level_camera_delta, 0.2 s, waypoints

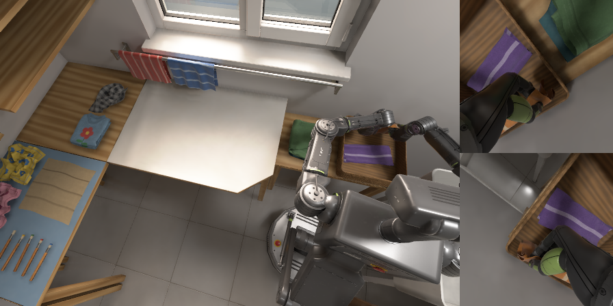R 806 1095 578, 20 56 80, -15 83 -54, 0, tips 13 35 125, 18 49 125, 2 48 126, -12 47 122, -27 49 109. L 626 1093 622, 20 57 80, 14 -82 55, 0, tips 17 -44 121, 21 -59 125, 5 -55 124, -13 -53 122, -27 -54 109. Base. Camera 1887, -6 92 39, 100 7 0

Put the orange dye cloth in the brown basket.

R499514496498500500500t505530487i502485494m503491496r500501500l499501500 L500514496498501500501t501485493i500512495m500505498r500500500l500499500 B500500500
